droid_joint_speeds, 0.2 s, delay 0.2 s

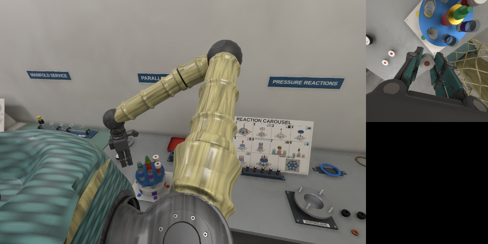R joints 111 18 62 121 -82 -62 -17, 537 76 205, 0 0 -100, -92 -39 0, 28. Torso joints 747. Base. Camera -48 -234 789, 84 4 -54, 3 -100 -4

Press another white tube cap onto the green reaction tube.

[0.03, 0.13, -0.05, 0.02, -0.01, -0.04, -0.05, 0.87, -0.006, 0.000, 0.000, 0.00]
